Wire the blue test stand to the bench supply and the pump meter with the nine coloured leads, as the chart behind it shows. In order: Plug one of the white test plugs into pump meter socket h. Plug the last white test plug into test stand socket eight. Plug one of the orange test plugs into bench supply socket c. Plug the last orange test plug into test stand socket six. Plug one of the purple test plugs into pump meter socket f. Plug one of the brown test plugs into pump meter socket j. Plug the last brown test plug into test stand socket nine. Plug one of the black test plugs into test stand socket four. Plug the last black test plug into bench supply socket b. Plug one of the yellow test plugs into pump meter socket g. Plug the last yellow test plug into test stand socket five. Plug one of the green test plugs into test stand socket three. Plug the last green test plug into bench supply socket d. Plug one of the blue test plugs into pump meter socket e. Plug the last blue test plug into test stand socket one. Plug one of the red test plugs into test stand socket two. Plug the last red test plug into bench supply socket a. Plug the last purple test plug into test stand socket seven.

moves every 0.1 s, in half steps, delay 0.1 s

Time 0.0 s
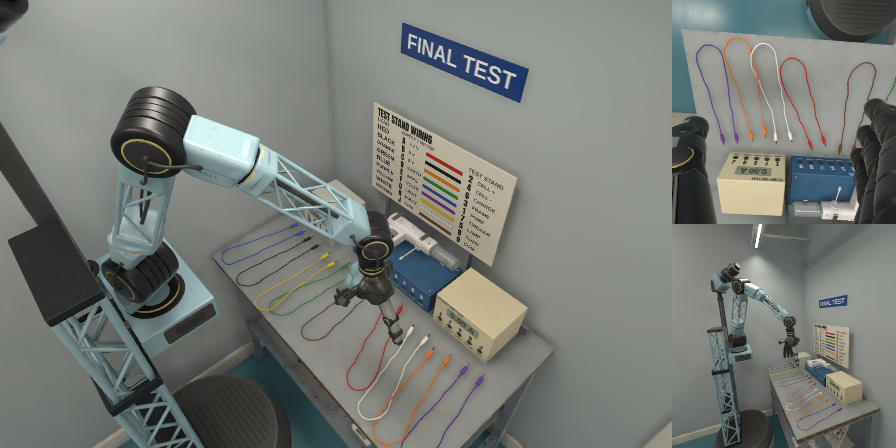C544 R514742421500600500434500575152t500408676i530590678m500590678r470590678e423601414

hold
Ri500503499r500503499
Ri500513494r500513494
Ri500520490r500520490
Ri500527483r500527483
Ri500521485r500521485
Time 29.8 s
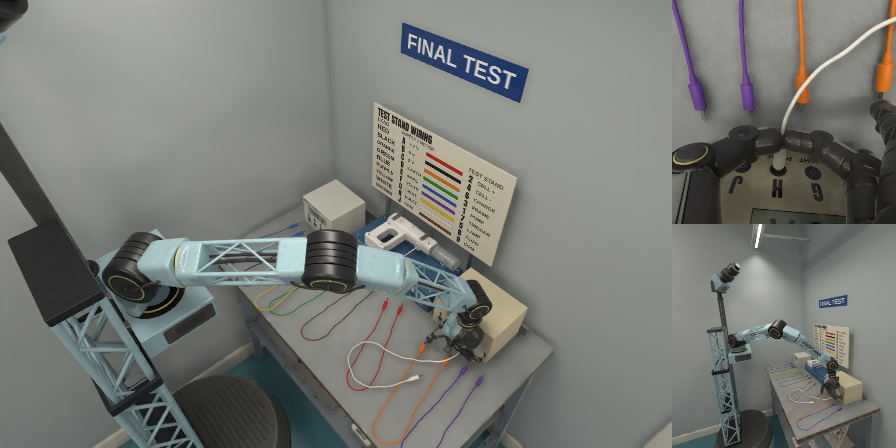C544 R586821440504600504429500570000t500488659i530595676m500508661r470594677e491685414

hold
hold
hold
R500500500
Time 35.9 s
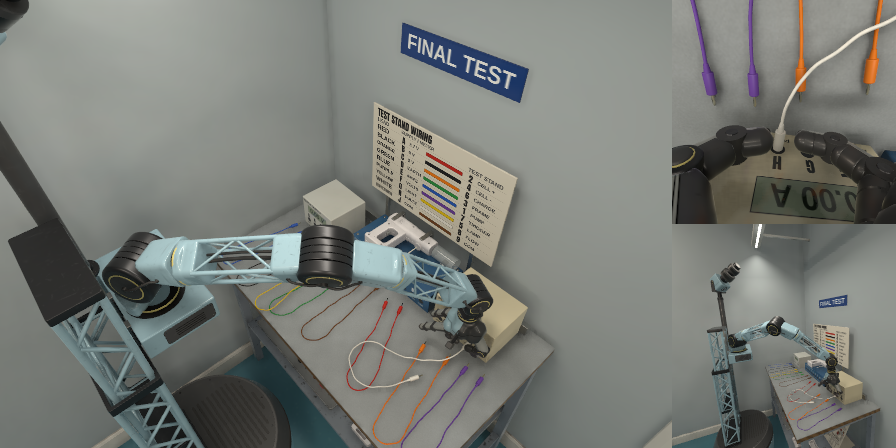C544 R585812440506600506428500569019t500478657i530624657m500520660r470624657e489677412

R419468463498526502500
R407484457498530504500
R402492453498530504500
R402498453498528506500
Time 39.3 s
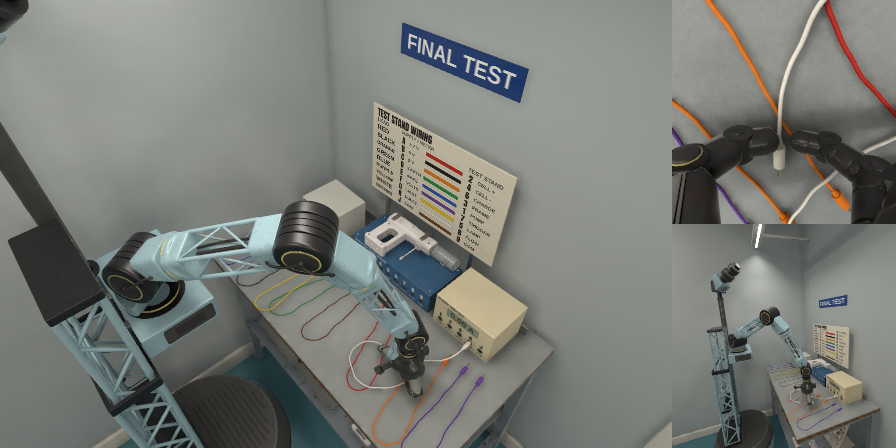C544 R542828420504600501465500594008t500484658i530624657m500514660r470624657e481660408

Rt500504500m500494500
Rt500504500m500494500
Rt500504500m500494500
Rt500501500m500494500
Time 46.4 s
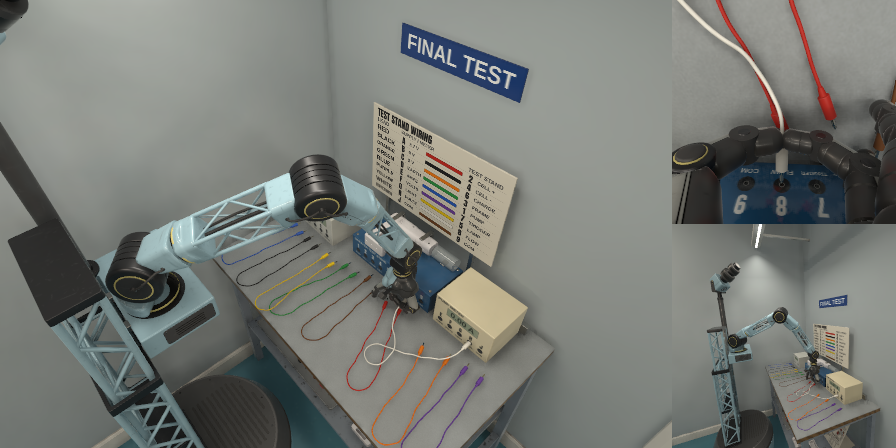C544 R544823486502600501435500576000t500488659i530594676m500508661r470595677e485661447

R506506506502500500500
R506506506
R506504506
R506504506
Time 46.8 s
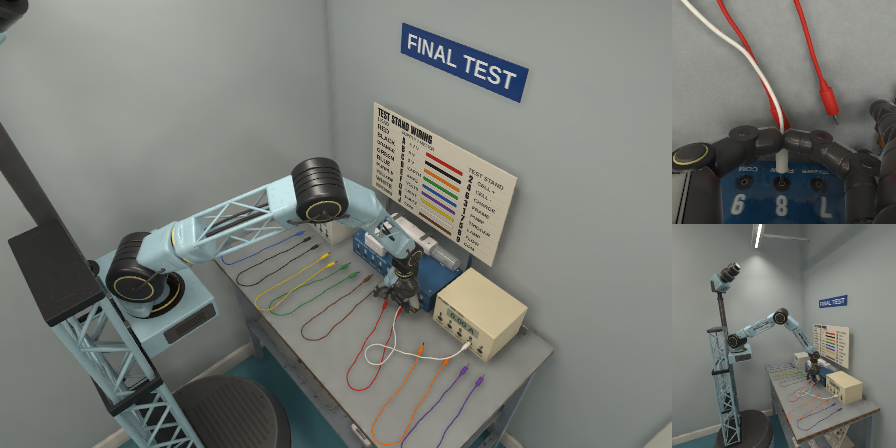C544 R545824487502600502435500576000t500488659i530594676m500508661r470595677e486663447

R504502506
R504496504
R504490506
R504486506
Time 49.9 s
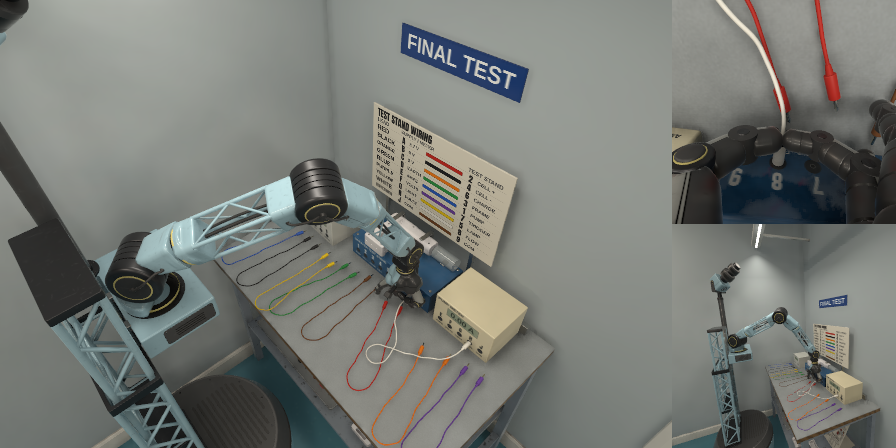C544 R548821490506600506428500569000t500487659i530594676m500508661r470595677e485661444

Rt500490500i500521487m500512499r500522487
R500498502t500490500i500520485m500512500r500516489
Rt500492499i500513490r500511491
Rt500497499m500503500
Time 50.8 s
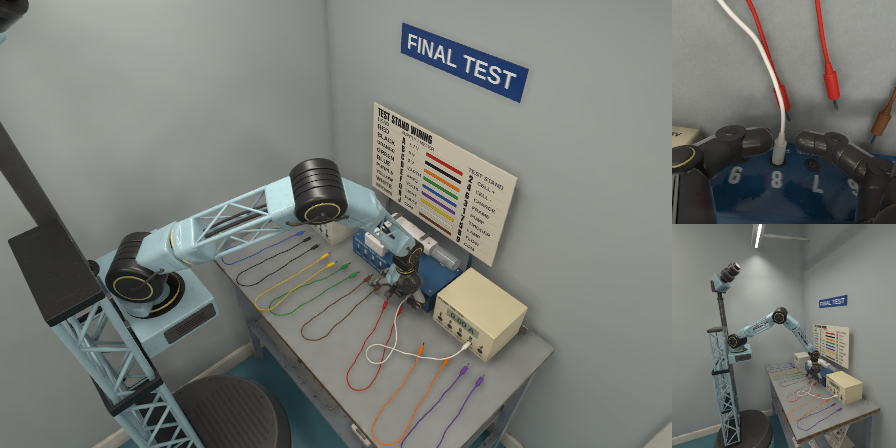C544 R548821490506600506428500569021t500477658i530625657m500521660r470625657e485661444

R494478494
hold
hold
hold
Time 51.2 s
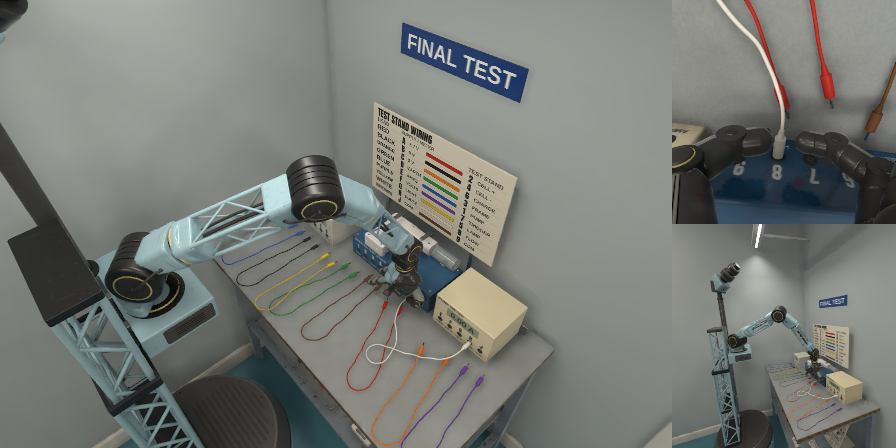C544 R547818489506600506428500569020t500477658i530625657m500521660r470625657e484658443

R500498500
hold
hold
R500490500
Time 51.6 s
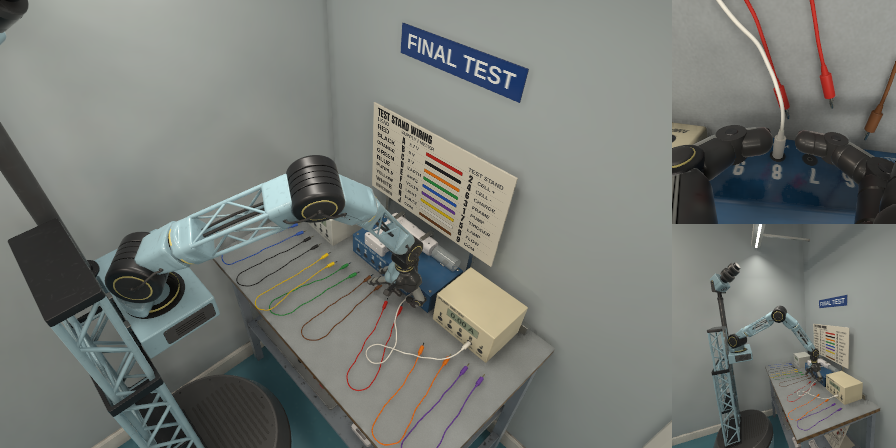C544 R547818489506600506428500569020t500477658i530625657m500521660r470625657e484658443

R500476500
R502460490500498498500
R505450472500494500500
R510452444500490502500
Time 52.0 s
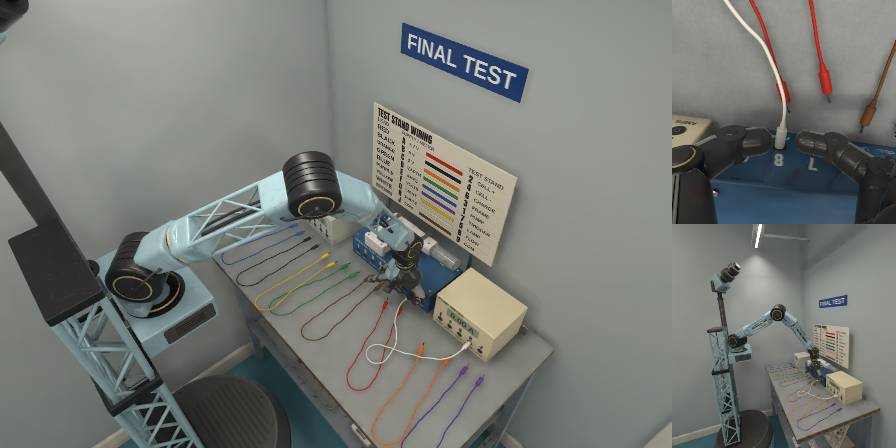C544 R547812488507600506427501568020t500477658i530625657m500521660r470625657e483655442

R515462419498488502500
R517480403498486502500
R519492401498484502500
R521498397498484504500
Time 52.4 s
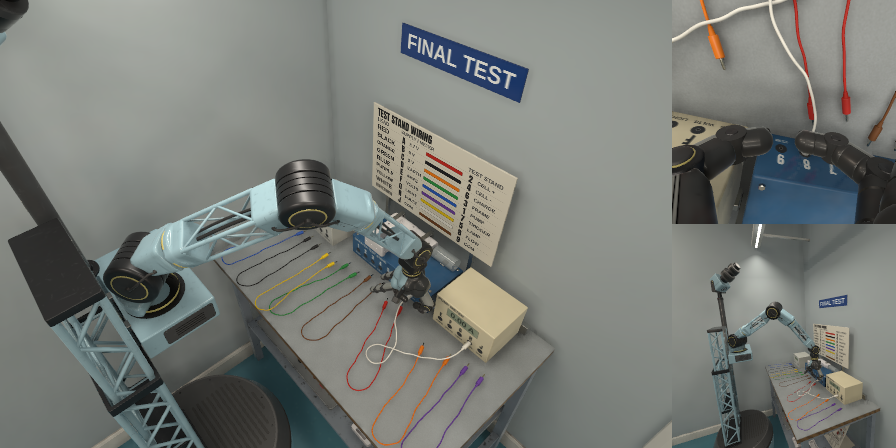C544 R550805472505600506421501561020t500477658i530625657m500521660r470625657e480651429

R521500397496484504500
R517500409496484502500
R514502424498488500500
R508502446498492500500
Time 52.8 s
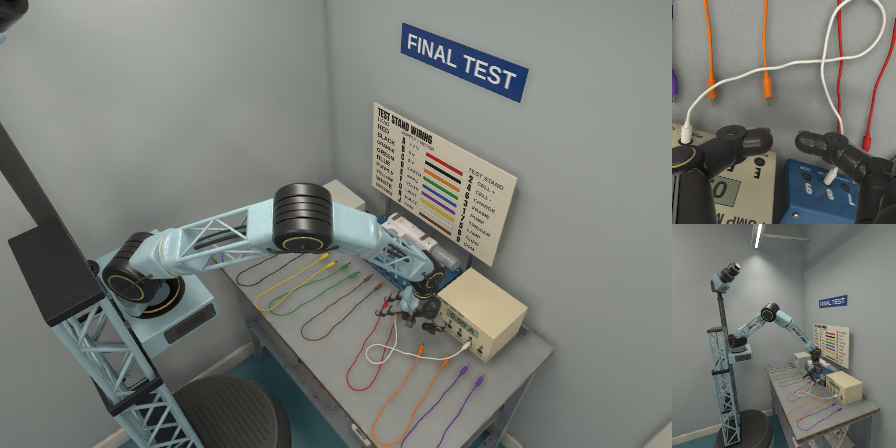C544 R555805452503600504414500552020t500477658i530625657m500521660r470625657e479654415

R507500464498494500500
R503500484
R502500494
hold
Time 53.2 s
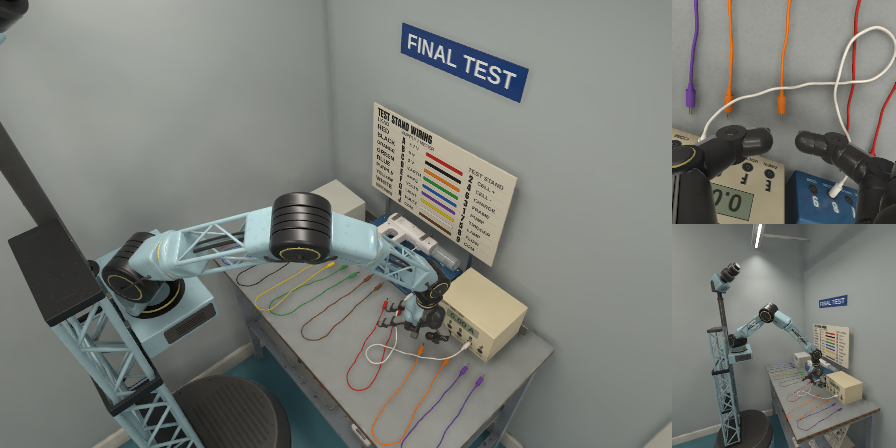C544 R556806445502600504413500549020t500477658i530625657m500521660r470625657e479655409

hold
R500514502500498500500t500499500m500501500
R502532502
R504560504500496502500
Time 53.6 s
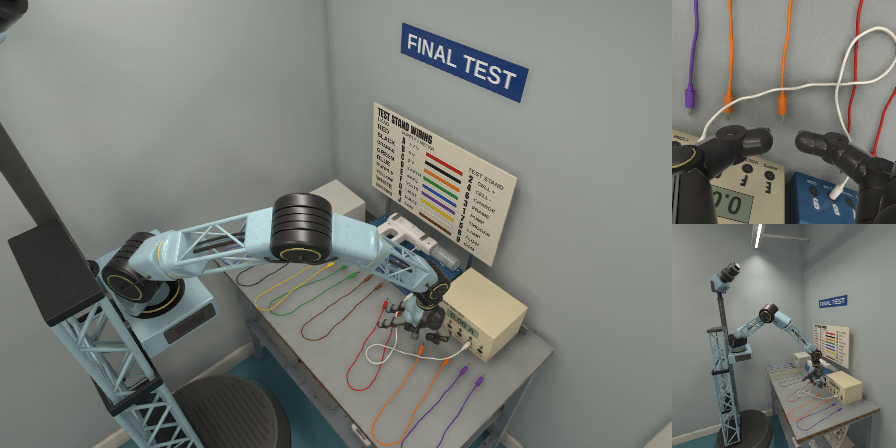C544 R556807445502600503412500548021t500477658i530625657m500521660r470625657e479655409

R504576504498494502500
R502582502498494500500
R500574500
R500554500
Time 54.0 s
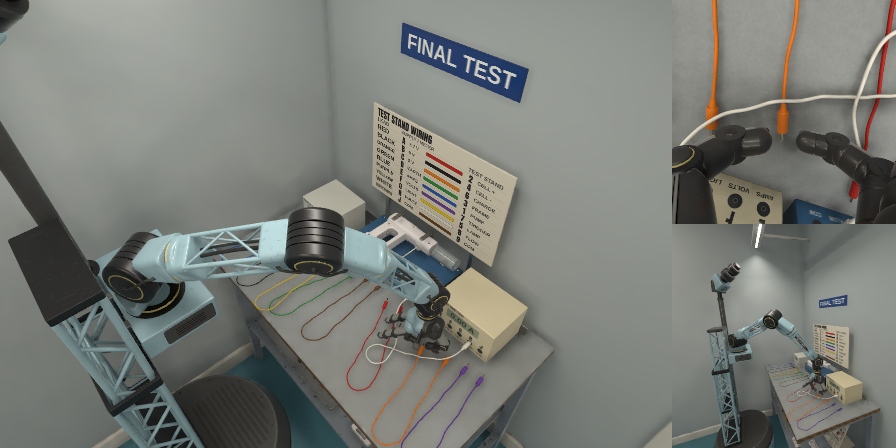C544 R557823446501600503411500545022t500476658i530625657m500522660r470625657e485666411

R500534502
R498516500
hold
hold
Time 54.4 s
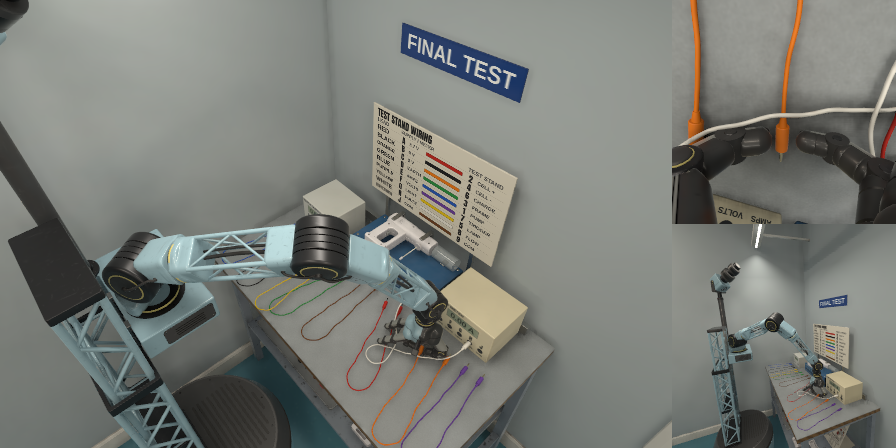C544 R556829446501600503411500545022t500476658i530625657m500522660r470625657e487672412

R500498500
Rt500501500m500499500
Rt500505500m500496500
Rm500495500
Rt500504500m500495500
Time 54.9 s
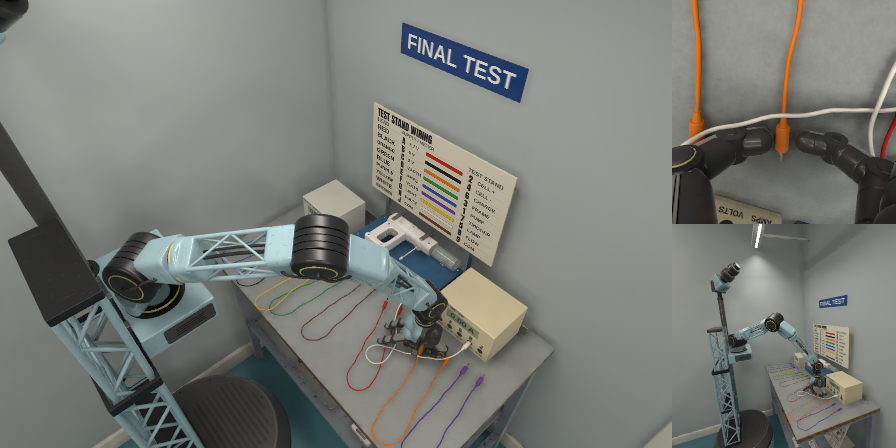C544 R557829446502600503411500545018t500479658i530625657m500520660r470625657e487672412

Rt500503500m500495500
Rt500503500m500495500
Rt500503500m500495500
Rt500499500m500495500
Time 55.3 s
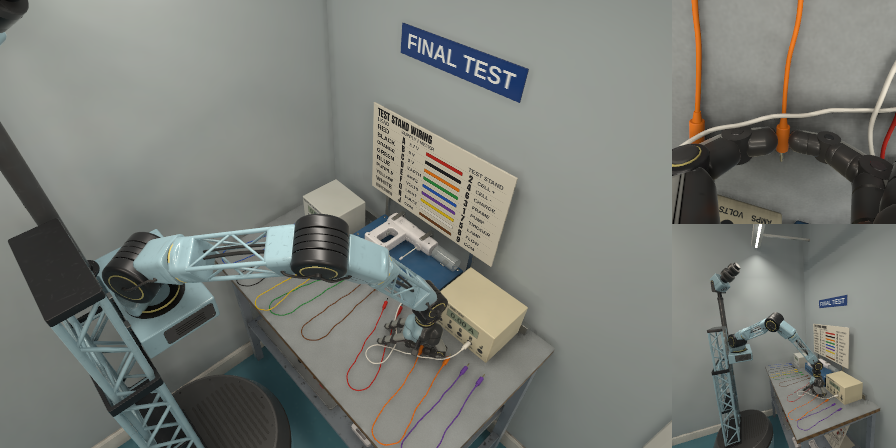C544 R557829446502600503411500545009t500482658i530625657m500514660r470625657e487672412

Rt500502498i500499501m500496498r500499501
Rt500503498i500497503m500495497r500495505
Rt500504498i500495504r500493506
Ri500495504r500493505
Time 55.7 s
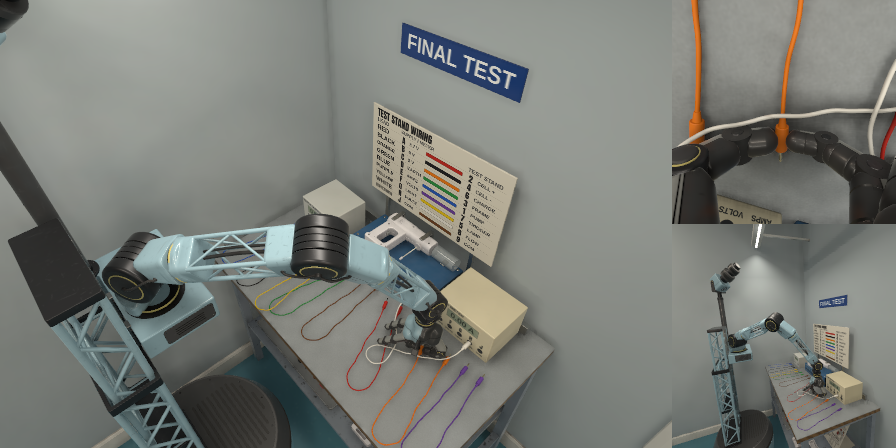C544 R557829446502600503411500545007t500482658i530623658m500512660r470622659e487672412

Ri500496503r500496503
Ri500494505r500495503
Ri500493505r500496503
hold
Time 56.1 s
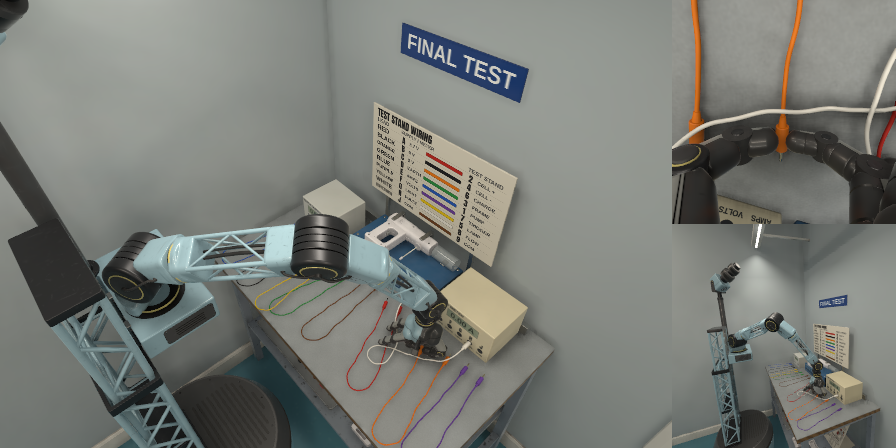C544 R556829446501600503411500545006t500482658i530620661m500512660r470616664e487672412

hold
Ri500495504
R502500500
R502488500
R502472502
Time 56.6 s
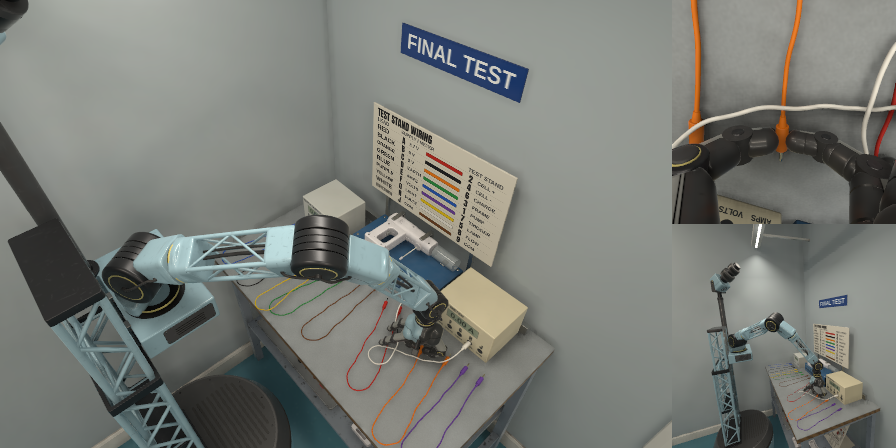C544 R556829446501600503411499545006t500483658i530618662m500512660r470615665e487672412

R510456510502510500500
R523450519502524504500
R539466529504538506500
R547490539504544506500t500504498i500497502m500494497r500497502
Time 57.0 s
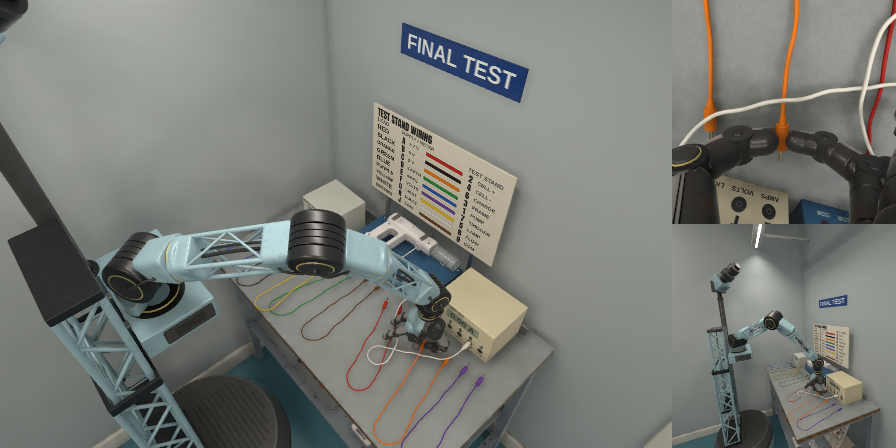C544 R559821447501600504414499552006t500483658i530614666m500512659r470614666e486668412

R537522531504536504500i500496502r500496503
R521544517502520502500t500505498i500495503m500493497r500495504
R504550502i500495503m500492496r500494503
R500538500t500506497i500495503m500491495r500496503
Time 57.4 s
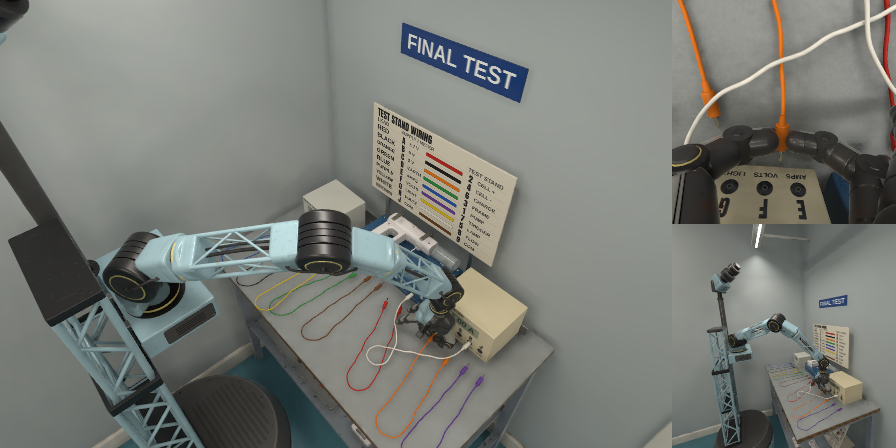C544 R566824454498600506430494571006t500483658i530610668m500512660r470610668e489675418

R500520502t500507497i500494503m500490495r500496502
Rt500507496i500494503m500489494r500495503
Rt500508496i500494504r500496502
Ri500494504m500488494r500495503
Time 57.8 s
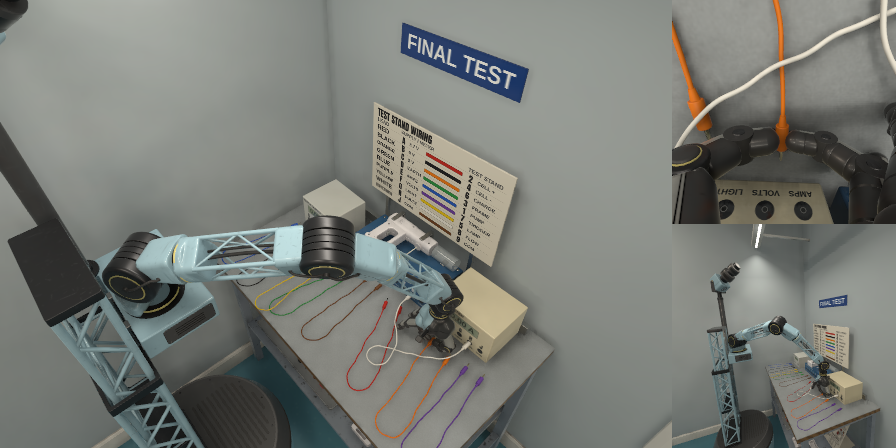C544 R566828454498600507430494571005t500483658i530606670m500511660r470605672e490679418

Rt500507496i500494503m500489494
R500506500t500503499i500499500m500495498r500499501
R500508498498500496500t500499500i500501499m500500499r500501499
Rm500501500r500501499
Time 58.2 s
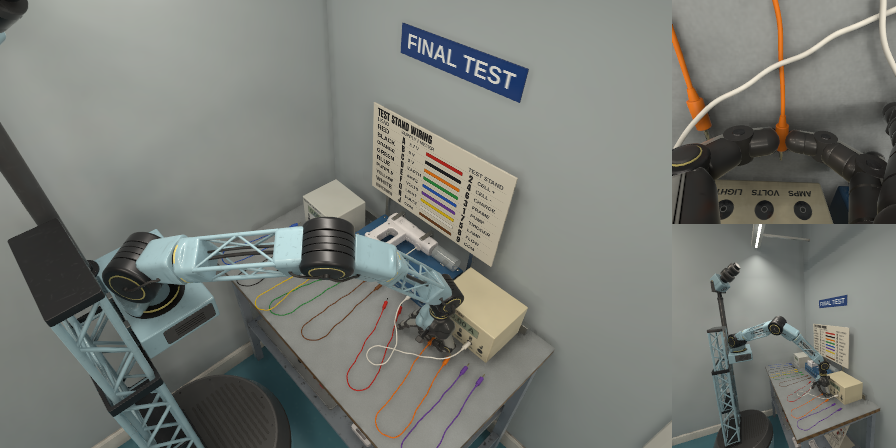C544 R566828454498600507430493571005t500483658i530605671m500512660r470603673e490679418

R498506498t500498500m500501500
R498496500t500498500m500501500
R498478500t500497500m500503500
R498448500t500494500i500503498m500508500r500504498
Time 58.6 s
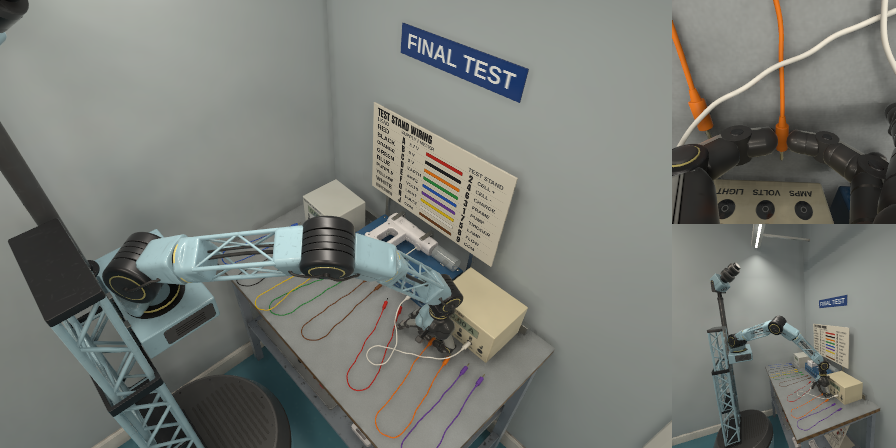C544 R566828453499600507430494571008t500481658i530606670m500513660r470604671e490678418

R498418500t500493500i500511493m500509500r500512492
R500410500t500496500i500514491r500515490
R500420500t500498500i500512491r500513490
R500444500i500507494r500509493
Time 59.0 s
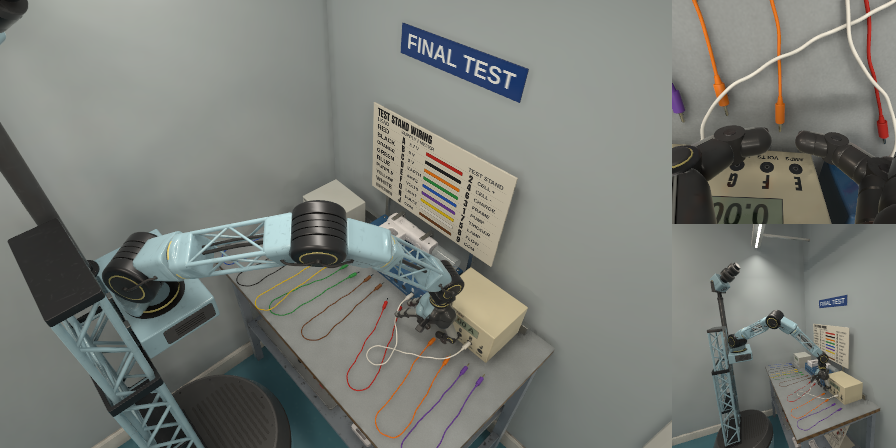C544 R566812453500600506430496571023t500476658i530619662m500522659r470618663e486667417

R500464500i500503497
R498482500r500505496
hold
Ri500505496
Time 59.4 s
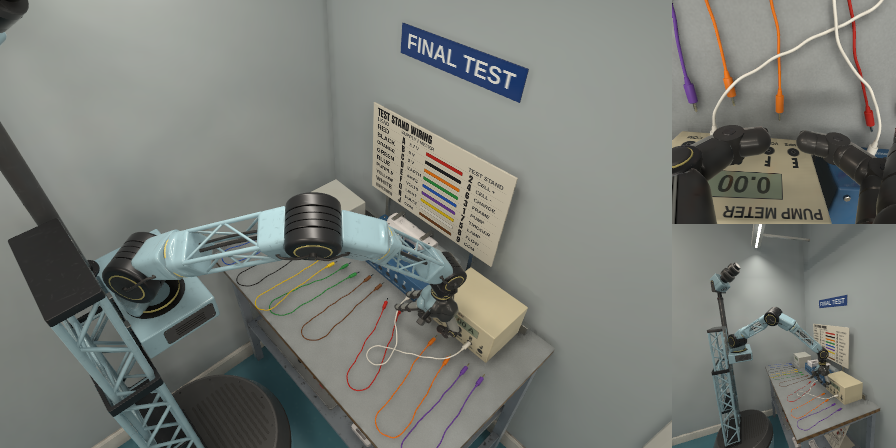C544 R566806453500600506430495571024t500475658i530620661m500522660r470623659e484662417

Rr500502498
Rt500501500i500504496
R496512498m500499500r500502498
R492526492498498498500t500503499i500498501m500496499r500500499
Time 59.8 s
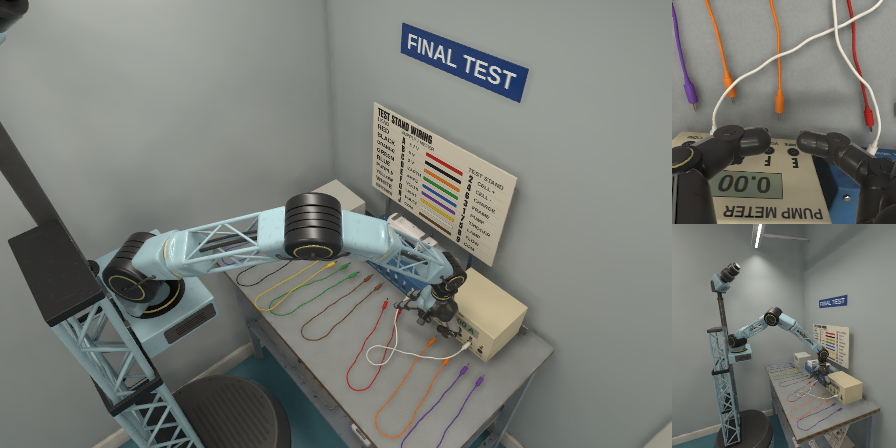C544 R566806453500600506430495571024t500475658i530624658m500522660r470623659e484662417

R486552484496496496500t500502500i500501499m500498500r500502498
R483570483494496496500t500502499i500500501m500497499r500502498
R483582483496496498500t500500501i500502499m500501501r500505496
R490578490498496498500m500501501
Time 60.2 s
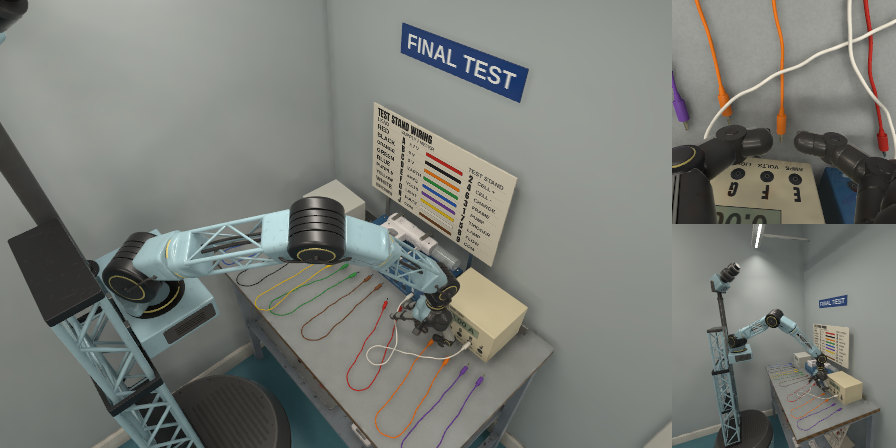C544 R563817450501600503428499569019t500477657i530625657m500519659r470620661e485665418

R494560494
R498538498
R500518500
hold
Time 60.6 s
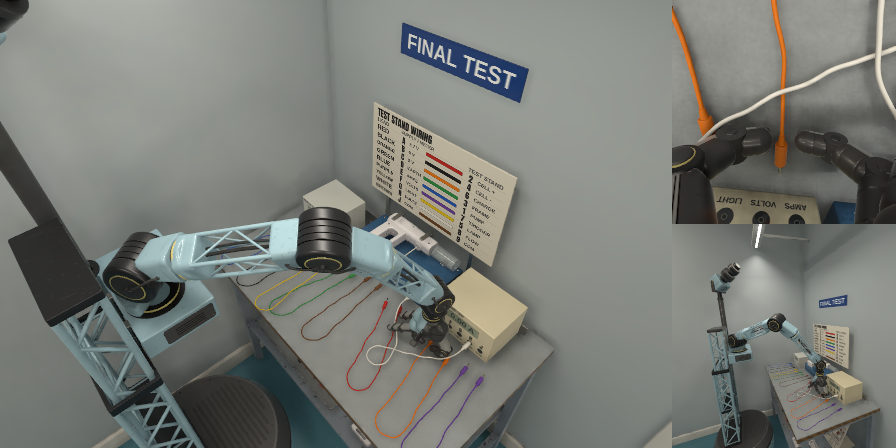C544 R562828449502600503427499568020t500477658i530624657m500520660r470625657e489673418

hold
Rt500502500m500499500
Rt500505500m500496500
Rt500505500m500495500
Rt500505500m500495500
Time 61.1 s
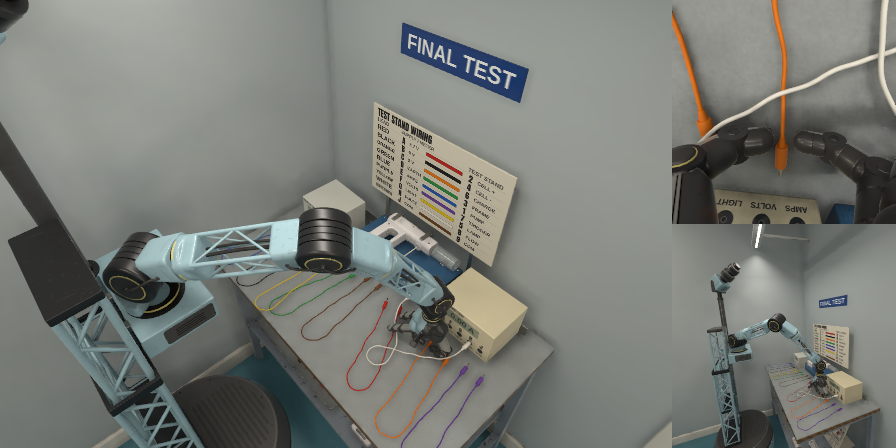C544 R562829449502600503427499568016t500480658i530624657m500518660r470625657e489673418

Rt500504500m500495500
Rt500503500m500495500
Rt500504499m500495500
Rt500504499m500495500
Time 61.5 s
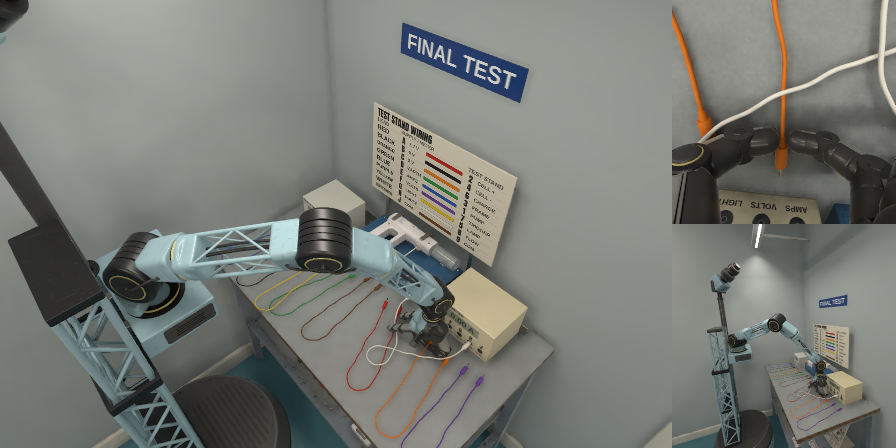C544 R562829449502600503427500568005t500484658i530624657m500512660r470625657e489673418

Rt500504500m500495500
Rt500504500
Rt500501499m500497498r500499500
Rt500503498i500498502m500494497r500497502
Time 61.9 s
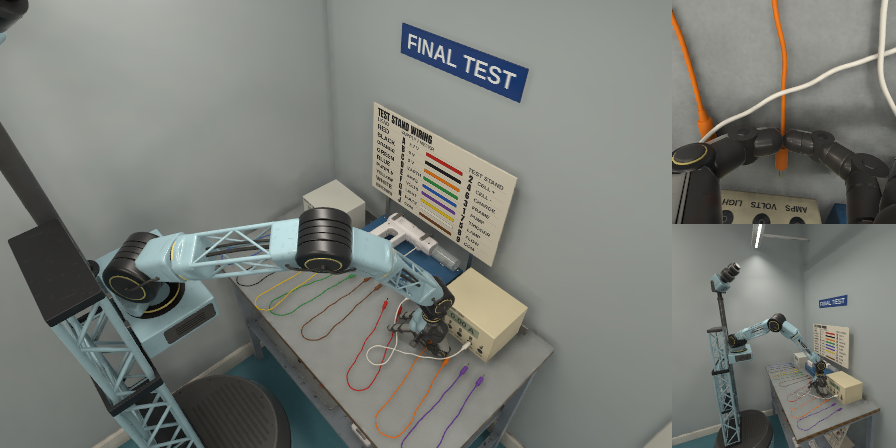C544 R562829449502600503427500568000t500487659i530624657m500509661r470625657e489673418

Ri500496503r500494505
Ri500495504m500493497
Rt500504498i500495504m500493496r500494505
Rt500504497i500492506m500492495r500492506
